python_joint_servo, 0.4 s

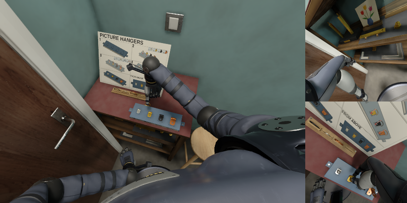R joints 29 17 -28 93 30 -114 71, 472 -140 945, -51 38 -77, 58 -52 -63, 0, tips 15 39 124, 17 52 125, 7 44 71, -10 40 63, -21 39 57. L joints 27 14 -114 72 -16 -64 122, 291 45 641, 0 0 -100, -100 0 0, 96, tips 15 12 123, 21 -106 124, 4 -106 125, -13 -107 122, -28 -104 102. Torso joints 838. Base. Head -21 57. Camera 115 -25 1535, 50 -20 -84, -37 -93 0
right.servo_j([0.508, 0.295, -0.495, 1.629, 0.531, -1.989, 1.236])
right.gripper.move(0.000)
right.move_thumb(0.015, 0.039, 0.124)
right.move_index(0.017, 0.052, 0.125)
right.move_middle(0.007, 0.044, 0.071)
right.move_ring(-0.010, 0.040, 0.063)
right.move_little(-0.021, 0.039, 0.057)
left.servo_j([0.475, 0.245, -1.992, 1.256, -0.284, -1.117, 2.121])
left.gripper.move(0.096)
left.move_thumb(0.015, 0.012, 0.123)
left.move_index(0.021, -0.106, 0.124)
left.move_middle(0.004, -0.106, 0.125)
left.move_ring(-0.013, -0.107, 0.122)
left.move_little(-0.028, -0.104, 0.102)
torso.move(0.838)
base.move(0.000, 0.000, 0.000)
head.move(-0.375, 1.003)

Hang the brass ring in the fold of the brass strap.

right.servo_j([0.498, 0.338, -0.469, 1.524, 0.782, -1.995, 1.239])
right.move_thumb(0.015, 0.042, 0.123)
right.move_index(0.017, 0.050, 0.124)
left.servo_j([0.476, 0.246, -1.991, 1.259, -0.283, -1.119, 2.120])
head.move(-0.374, 1.001)
